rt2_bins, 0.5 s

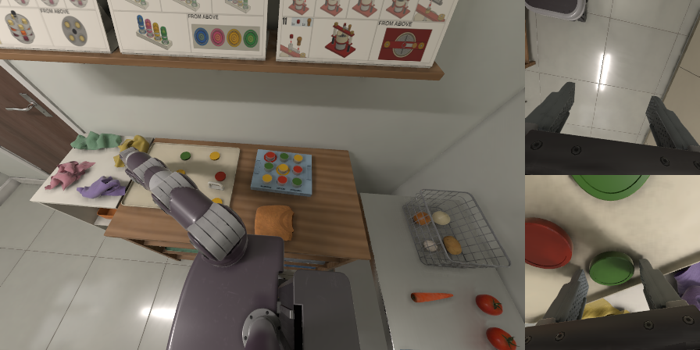R 600 -546 24, 35 -15 -92, 39 92 0, 68. L 323 431 191, 0 0 -100, 0 100 0, 94. Base. Head -86 57. Camera -51 -71 842, 4 -54 -84, -100 -7 0

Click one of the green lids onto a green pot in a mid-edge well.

0 128 128 127 128 128 128 137 128 128 128 128 128 128 0 128 128 128 128 128
